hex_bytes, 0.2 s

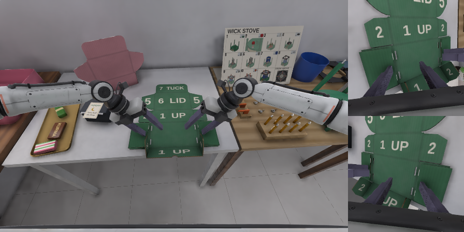R 95 525 348, -50 87 -2, 87 50 3, 80. L -96 524 341, 49 87 2, 87 -50 4, 80. Base. Head 0 52. Camera 568, 0 78 62, 100 0 0

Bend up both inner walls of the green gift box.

8048356557D98017FE5F47FC7C96558268028035F4800800800800800
